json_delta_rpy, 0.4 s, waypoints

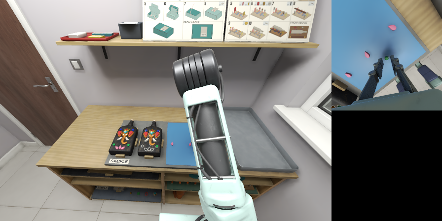R 447 -42 61, -1 1 -100, -50 -87 0, 27. Base. Camera 5 139 734, 77 4 -64, 5 -100 0

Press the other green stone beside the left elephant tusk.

{"arm": {"position": {"x": 0.5, "y": -0.9, "z": -21.0}, "rotation": {"roll": 0.0, "pitch": 0.0, "yaw": 0.1}}}
